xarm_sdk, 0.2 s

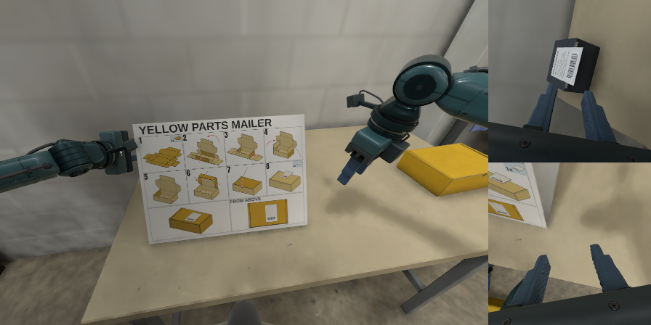R 451 -242 186, 14 10 -98, 57 -82 0, 52. L 627 318 136, 87 -21 -44, -46 -5 -88, 32. Base. Head 0 37. Camera 116 0 468, 80 0 -60, 0 -100 0
right.set_servo_cartesian([450.8, -241.7, 185.8, 179.9, -10.0, 34.6])
right.set_gripper_position(400)
left.set_servo_cartesian([626.7, 317.6, 136.0, -116.7, -8.4, -99.6])
left.set_gripper_position(247)
base.move(0.0, 0.0, 0.0)
head.move(0.1, 37.1)

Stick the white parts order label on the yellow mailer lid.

right.set_servo_cartesian([450.6, -241.7, 185.9, 180.0, -10.1, 34.6])
left.set_servo_cartesian([636.8, 311.7, 131.9, -116.5, -8.4, -100.4])
base.move(0.0, -0.1, 0.0)
